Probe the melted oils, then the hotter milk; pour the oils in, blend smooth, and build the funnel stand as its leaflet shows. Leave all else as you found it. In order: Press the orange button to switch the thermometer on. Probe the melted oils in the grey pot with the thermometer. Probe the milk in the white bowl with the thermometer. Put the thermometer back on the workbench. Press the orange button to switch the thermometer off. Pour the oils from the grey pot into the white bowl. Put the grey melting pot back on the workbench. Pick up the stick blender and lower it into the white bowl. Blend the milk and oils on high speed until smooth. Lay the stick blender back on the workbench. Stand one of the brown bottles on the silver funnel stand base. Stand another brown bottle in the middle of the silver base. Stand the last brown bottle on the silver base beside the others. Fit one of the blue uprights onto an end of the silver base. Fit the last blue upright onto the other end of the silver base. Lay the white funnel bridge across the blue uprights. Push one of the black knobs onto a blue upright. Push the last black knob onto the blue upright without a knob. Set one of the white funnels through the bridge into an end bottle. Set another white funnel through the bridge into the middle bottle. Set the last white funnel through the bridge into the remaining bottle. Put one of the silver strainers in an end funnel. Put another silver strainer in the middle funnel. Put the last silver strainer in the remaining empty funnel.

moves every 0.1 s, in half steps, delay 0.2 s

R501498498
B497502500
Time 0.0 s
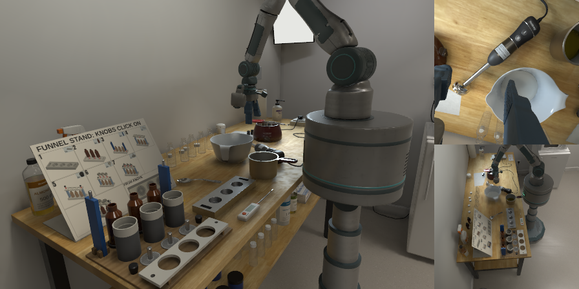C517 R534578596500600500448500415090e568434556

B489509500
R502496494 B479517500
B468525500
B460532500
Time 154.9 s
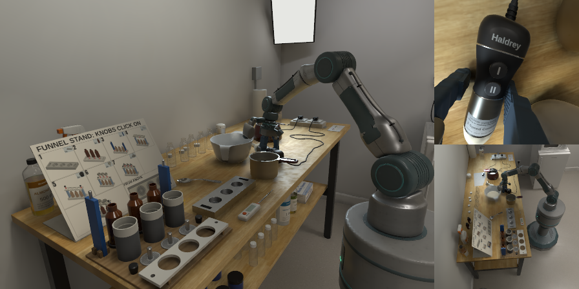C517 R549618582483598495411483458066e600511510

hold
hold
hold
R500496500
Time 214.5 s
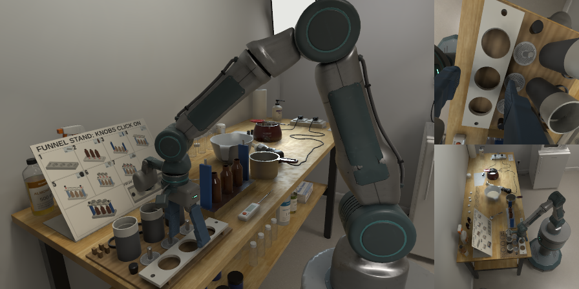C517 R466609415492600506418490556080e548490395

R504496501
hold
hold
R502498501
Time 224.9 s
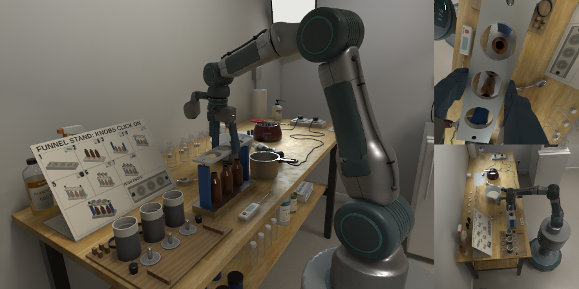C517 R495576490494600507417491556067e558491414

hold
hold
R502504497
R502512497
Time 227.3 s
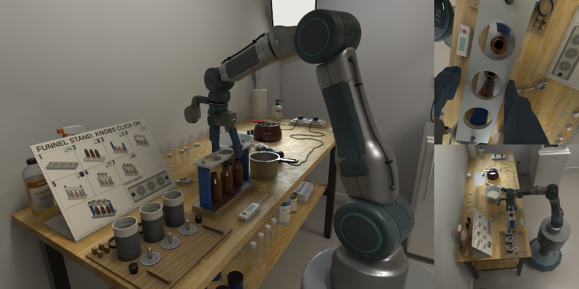C517 R494579491493600506418491556079e557491415

R468470417506482499500
R461484402507478498487
R457494394508478499500
R459496393508478499488
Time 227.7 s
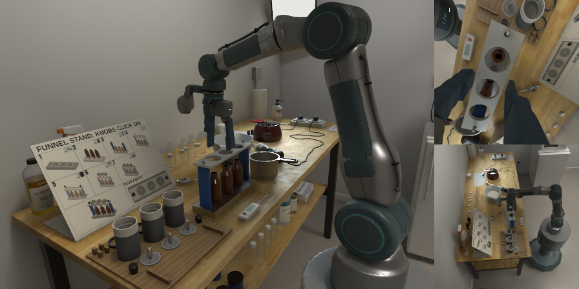C517 R490569481492599508413489549060e560489408

R460498394507478500500
R459506398507478500494
R466536413506482499500
R475570433503486500500
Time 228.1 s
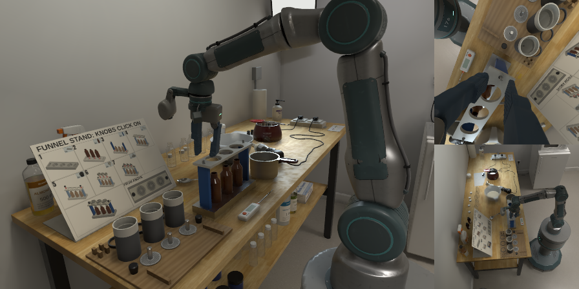C517 R481569459492599514407488533035e564487399

R488596466
R497606488499496502500
R503610500
R506604499
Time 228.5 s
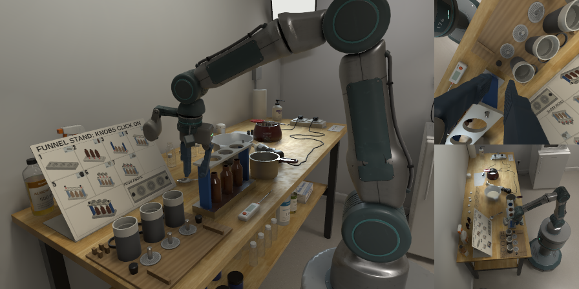C517 R475582445491598517403487523030e562487396

R504584498
R504560498
R503532500
R503512500
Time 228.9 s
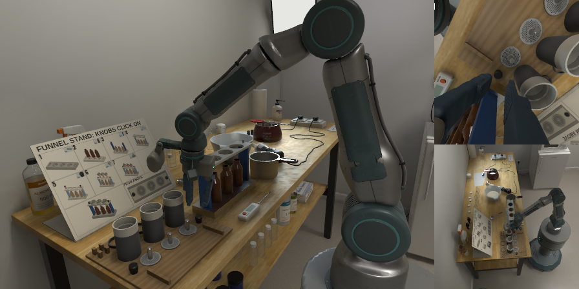C517 R475604445491598516403487522030e553489400

hold
hold
hold
hold
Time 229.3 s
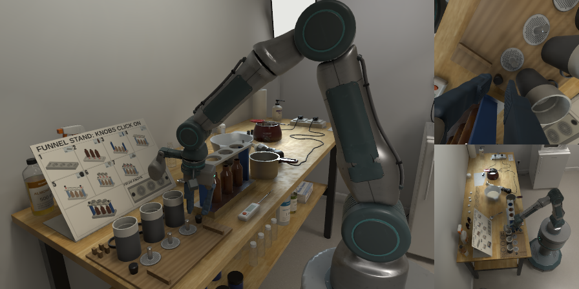C517 R475608445491598516403487522030e551490401

hold
R502498501
hold
hold
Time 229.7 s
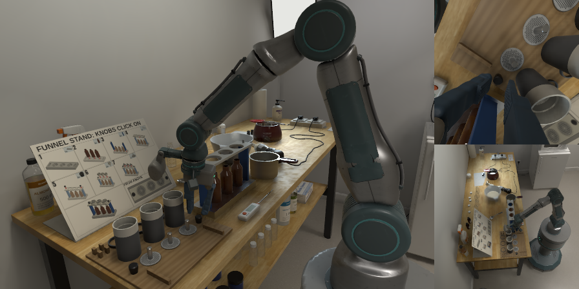C517 R475608445491598516403487522030e551490401

hold
R504518501
R503536502
R506540502498502499500
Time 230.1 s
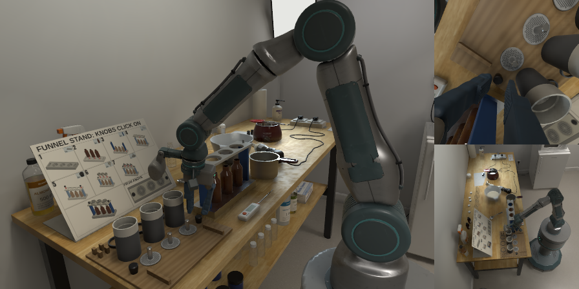C517 R475608445491598516403487522030e551490402

R507528500
R508514499499500502500
hold
hold
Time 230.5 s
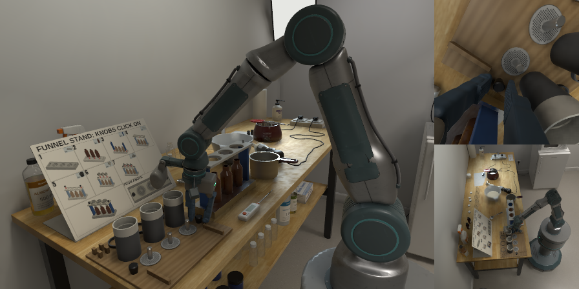C517 R476616446491598515404488523030e547491404

R501498498500500500470
hold
hold
hold
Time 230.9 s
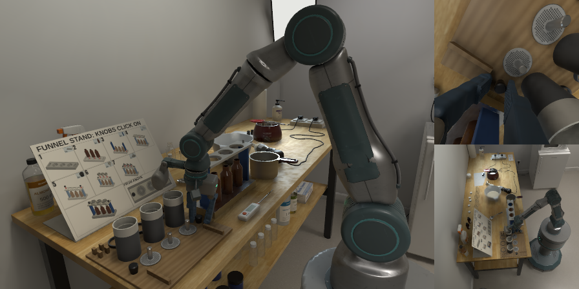C517 R476616446491598515404487523030e547491404

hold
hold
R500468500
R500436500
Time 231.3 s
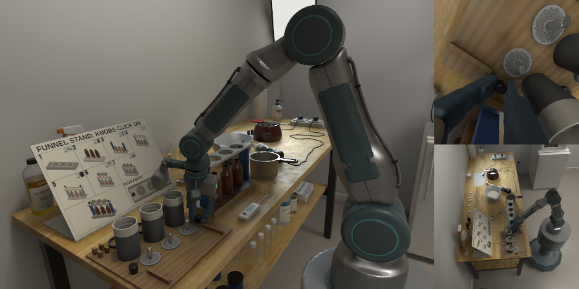C517 R476617446491598515404487523020e547491404

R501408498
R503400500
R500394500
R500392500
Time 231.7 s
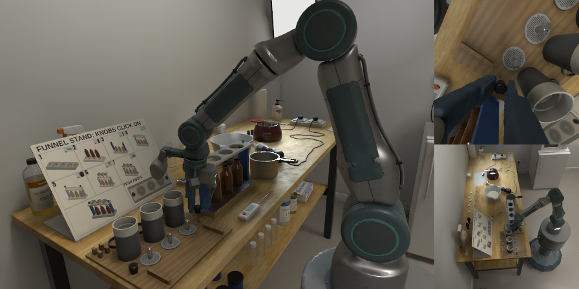C517 R476606446490598515404487523022e553489401

R501392498
R503392502
R511398516
R522408534
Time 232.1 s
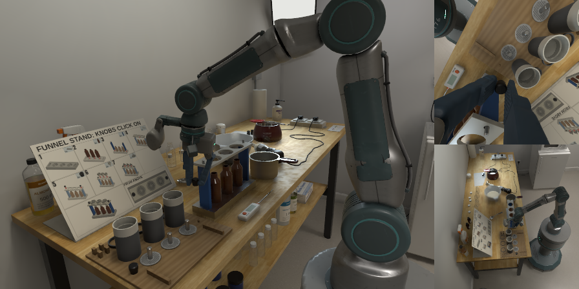C517 R476583446490598515404487523020e562487397

R537438561
R549468580
R556490591
R558498592
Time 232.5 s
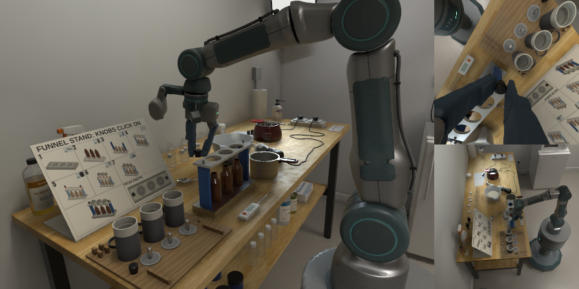C517 R480565452490598515404487523020e567486395

R558502592
R558502592
R558502592
R558500592
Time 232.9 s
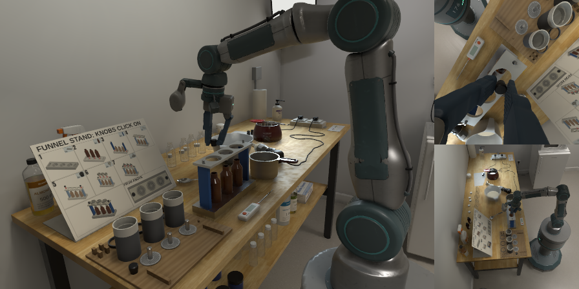C517 R492564471490599514404487523020e567486399

R558502592
R558502592
R558502589
R554500584
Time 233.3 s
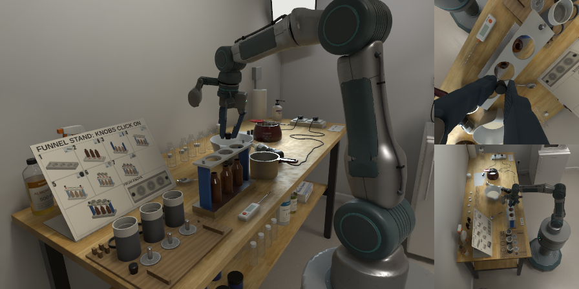C517 R503564491490599514404487523020e566488406

R543500568
R531500549
R518500526
R508498509
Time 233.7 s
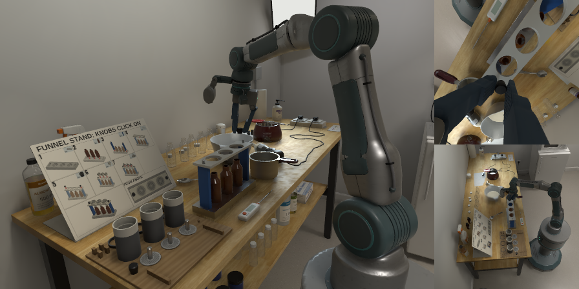C517 R514565508490599514404487523020e564490415

hold
hold
hold
hold
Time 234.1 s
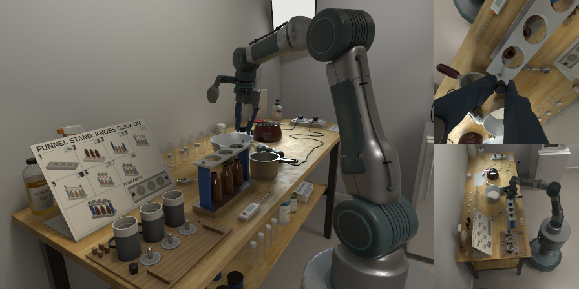C517 R517565512491598515404487523020e564491418

hold
R501498496
R499498494
hold
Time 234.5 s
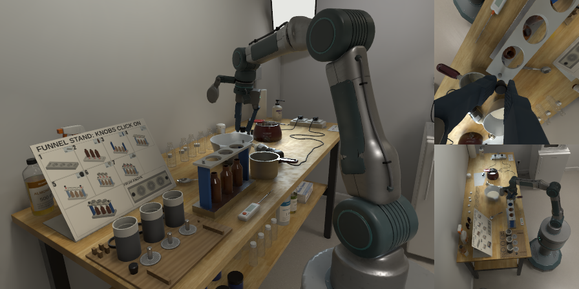C517 R517565512491598515404487523020e564491418

hold
hold
R504514495503500500500
R502528494
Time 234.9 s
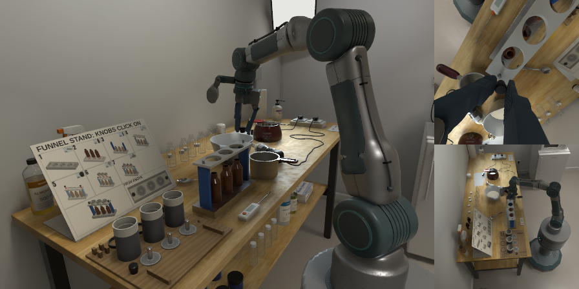C517 R516565512491598515404487523020e564491418

R502530494
R501520496
R502514497
R502508497
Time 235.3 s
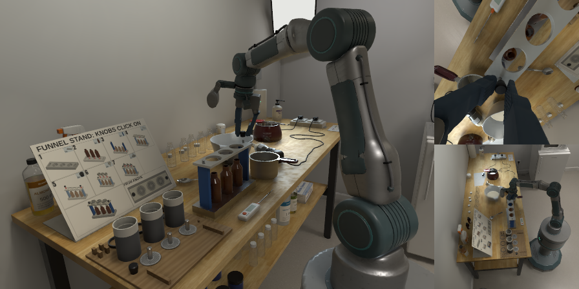C517 R517570511491598516403487523020e564490417

R502506497
hold
R500500497
hold
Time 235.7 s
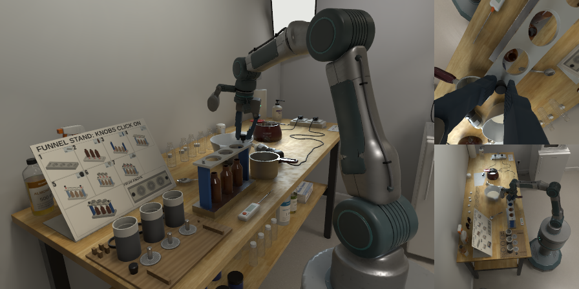C517 R517572511491598516403487523020e564491418

hold
hold
R501506496
R501514496
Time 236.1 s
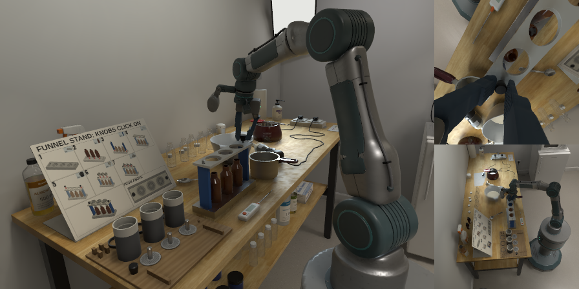C517 R517573511491598516403487523020e564491418

R502520497
R502518497
hold
R500514497
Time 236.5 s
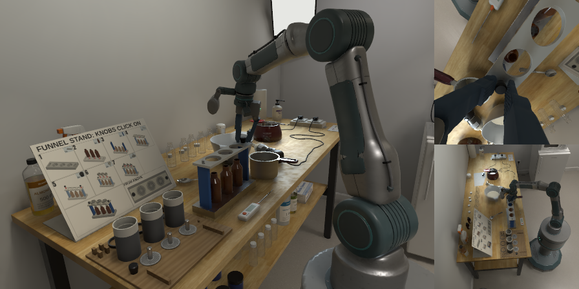C517 R517575511491598516404487523020e564491418

R500500497
R502488497
R502486497
hold
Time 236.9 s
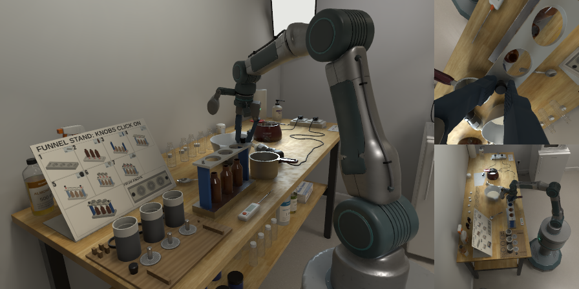C517 R517575511491598516403487523020e564491418

R501492496
hold
hold
hold
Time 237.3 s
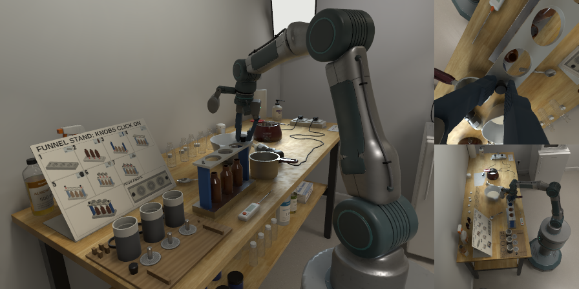C517 R517574511491598516404487523020e564491418

R501502498
R501506498
R501506496
R501500496
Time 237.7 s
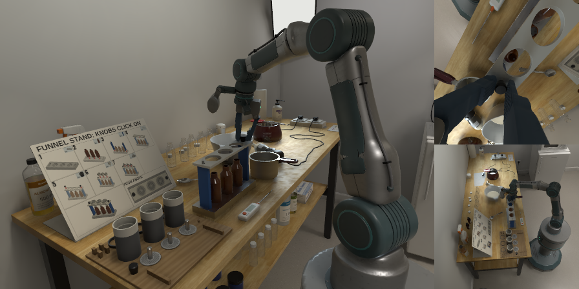C517 R517574511491598516403487523020e564491418

hold
hold
hold
R500496497500500500510
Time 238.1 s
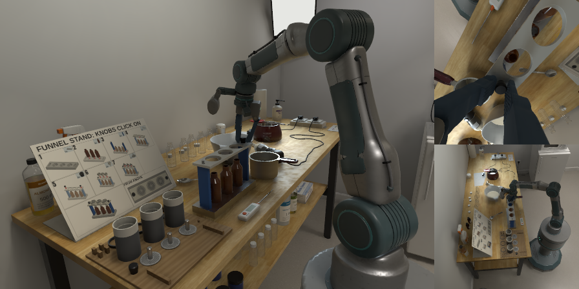C517 R517575511491598516403487523020e564491418

R500494497500500500505
hold
R500496497
hold
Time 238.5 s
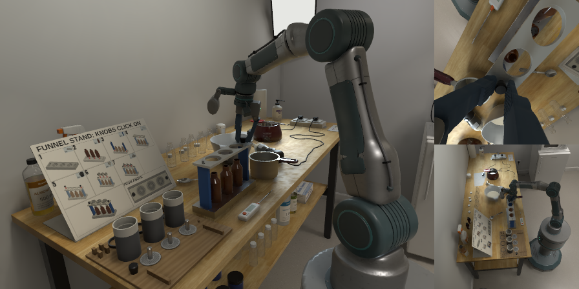C517 R517575511491598516403487523021e564491418

hold
hold
hold
R500474497502500501506
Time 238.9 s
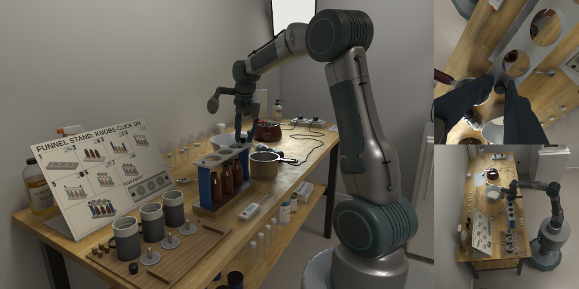C517 R516575511491598516403487523025e564491418

R495452494502500501507
R482444474500504500500
R469456451497508500500
R455476428499512502500
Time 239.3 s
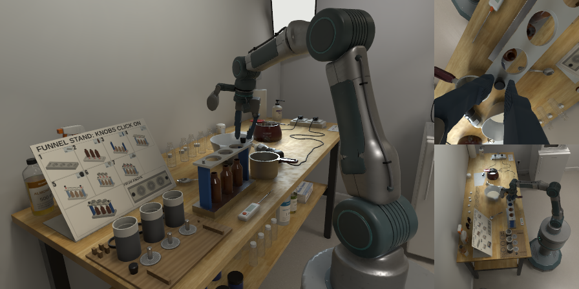C517 R516570511490598516404487523026e564490417

R447496412499514502500
R440506404496516502500
R440508404496516502500
R440508404496516502500
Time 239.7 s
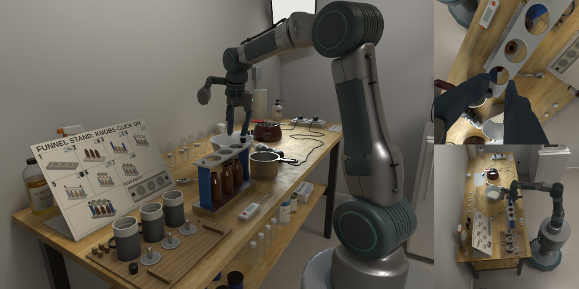C517 R507565498491598516406487531032e565488409

R441508402498516503500
R443508403498516503500
R443508403496516502500
R440508404495516504500
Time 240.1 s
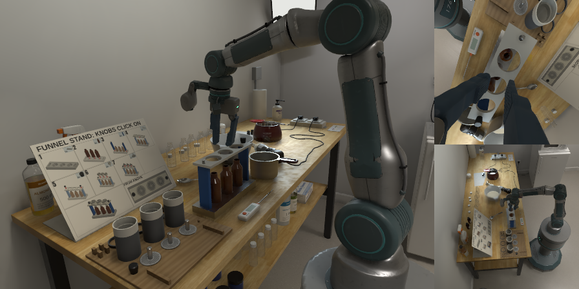C517 R494567478492598516410486542032e565487402

R440508404495516504500
R443508403496516502500
R443508403496516502500
R442510405495516504500
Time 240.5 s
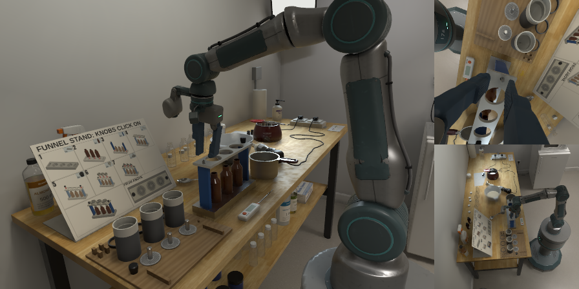C517 R482569459492599515416486553032e564487398

R442508405495516504497
R442508405496516502500
R440508404496514502500
R439510405495514504500
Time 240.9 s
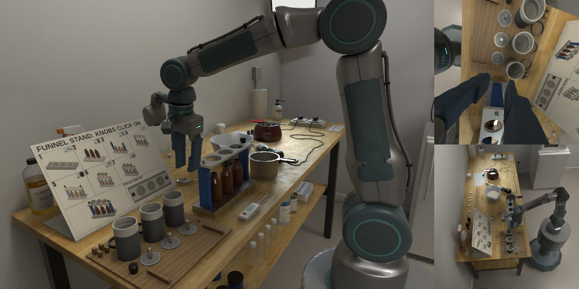C517 R469571439493599514424486563032e560487396

R440508407495516504500
R442508405496516502500
R442512405496516502500
R445524410496516502500
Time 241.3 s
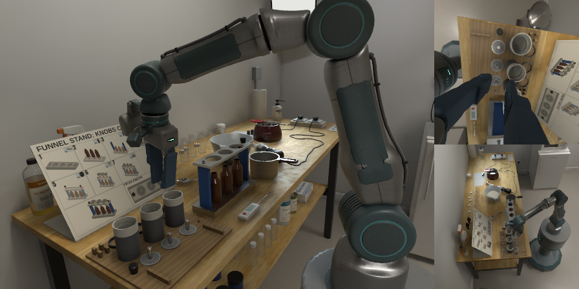C517 R456573419493599513431486571029e552489394

R451542420496514502500
R465570443498508503500
R482592471498504503500
R494604491
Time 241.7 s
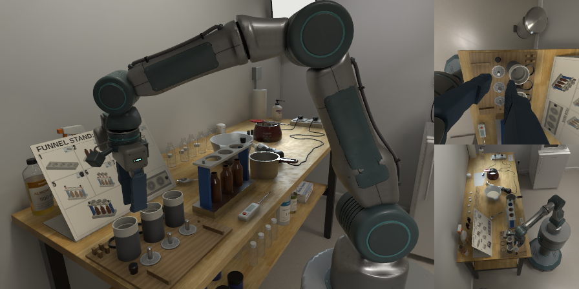C517 R444579400494599512440487579029e540493390

R500602500
R502582501499500502500
R504558501
R504530501
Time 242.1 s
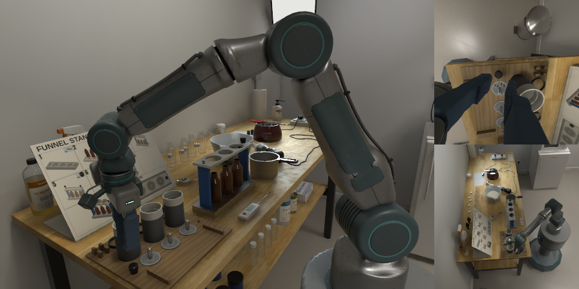C517 R441600396494599511442487580029e532497388

R504512501
hold
hold
hold
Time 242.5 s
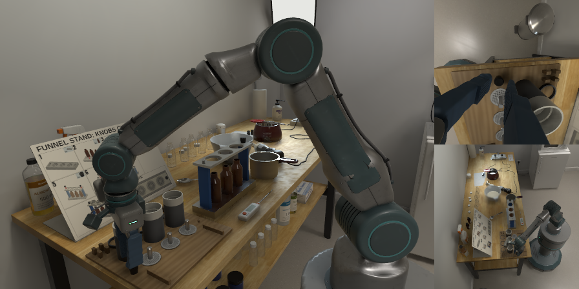C517 R441608396493599511442487580029e529498389

hold
R502496501
R504496505
hold
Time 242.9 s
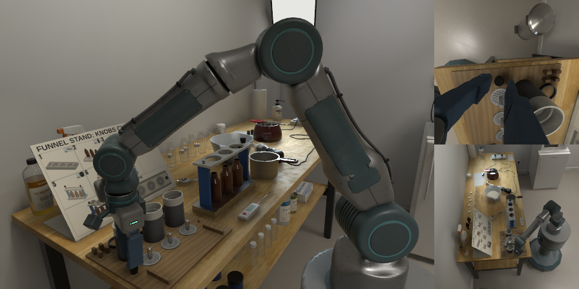C517 R441608396493599511442487580029e529498389

hold
hold
R502518501
R502536501499500502500
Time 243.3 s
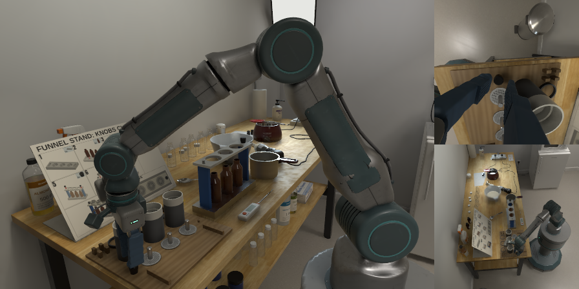C517 R442608397493599511442487580029e529498389

R504540501
R506528499
R507514498
hold
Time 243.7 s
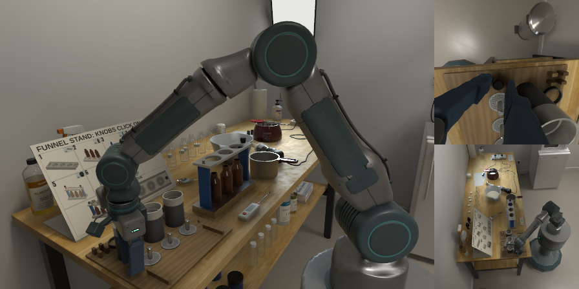C517 R441614397493599511442487581029e527500389

hold
R502496501499500502471
hold
R502498501500500500500
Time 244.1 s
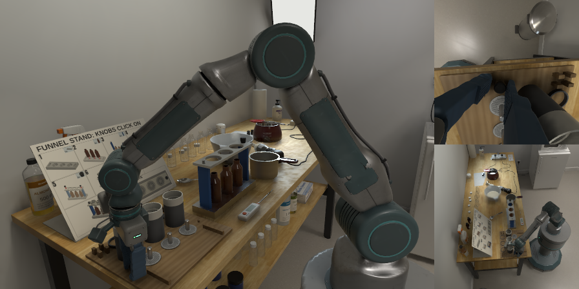C517 R442617397493599511442487580029e526500389

R503498500
hold
hold
hold
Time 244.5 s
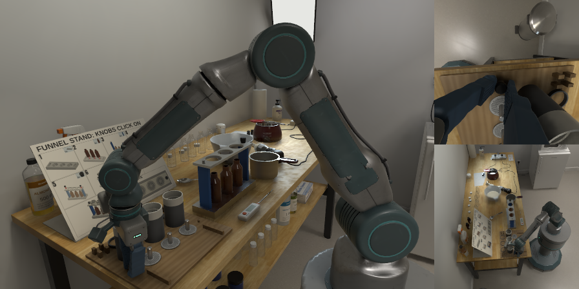C517 R442617396493599510442487581020e526500389

hold
R505466504
R512438507
R544428521
